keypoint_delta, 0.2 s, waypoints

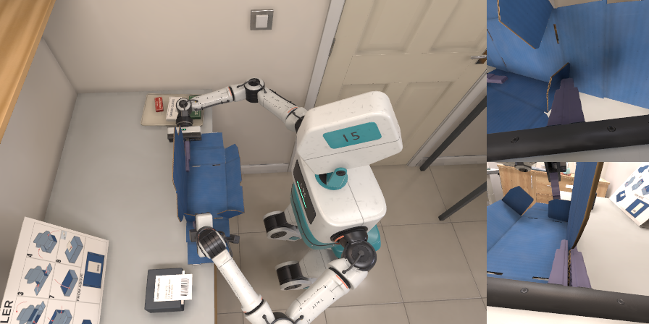R -210 1118 646, 7 26 -96, -100 1 -7, 3. L -151 1124 421, -30 80 53, 5 57 -82, 0. Base. Camera 2005, 1 86 52, 100 -1 0

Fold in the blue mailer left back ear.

R500501500492499500501499501 L504502541489496499489496499 B500500500
